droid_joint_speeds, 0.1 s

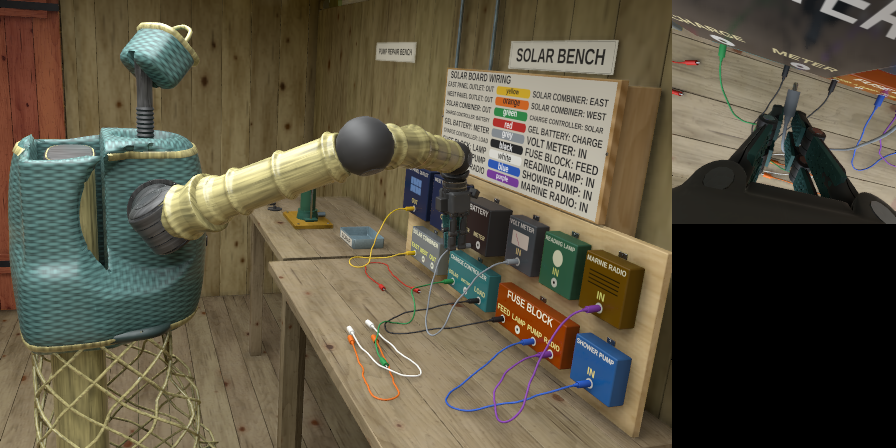R joints 125 41 54 92 111 75 -135, 825 -268 259, 11 -1 -99, -8 -100 0, 14. Torso joints 654. Base. Camera -95 -1675 726, 36 90 -26, 93 -36 5

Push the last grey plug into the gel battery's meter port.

[-0.03, -0.03, 0.01, -0.09, 0.01, 0.00, -0.05, 1.00, 0.000, 0.000, 0.000, 0.00]
